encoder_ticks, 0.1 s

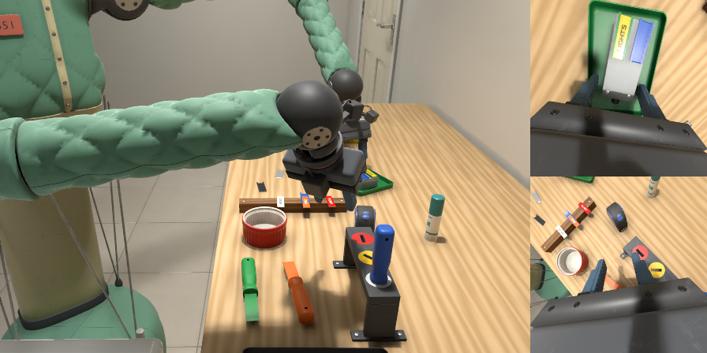R joints 72 6 -74 71 -86 74 -52, 831 264 154, -19 52 -83, 94 34 0, 45. L joints -9 96 -21 115 -102 45 11, 574 612 23, 25 -8 -97, -30 -96 0, 68. Torso joints 699. Camera 1261 -233 497, -70 57 -42, 63 78 0
2866,2122,1207,2856,1070,2891,1461,45,1950,3136,1805,3355,890,2564,2178,68,699

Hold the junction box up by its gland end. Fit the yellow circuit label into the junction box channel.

2866,2122,1207,2857,1070,2891,1461,45,1956,3155,1798,3362,905,2557,2179,68,699
